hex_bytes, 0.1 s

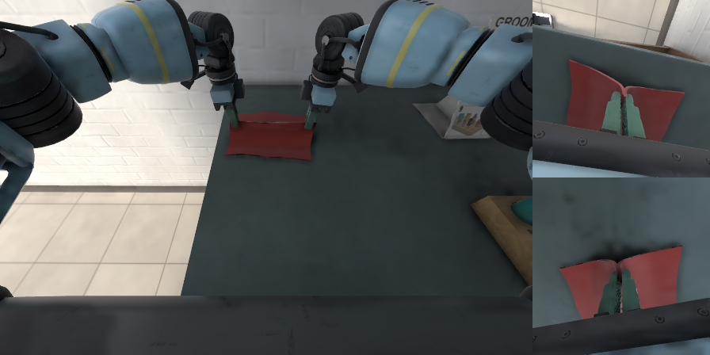R 125 333 433, -10 100 0, -4 0 -100, 5. L -93 333 442, 9 100 -1, 3 1 100, 5. Base. Head 0 54. Camera 386, 0 81 58, 100 0 0

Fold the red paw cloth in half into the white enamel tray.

7F38037688017FD7F2F627EF7FD75E800800800F56800800800800800
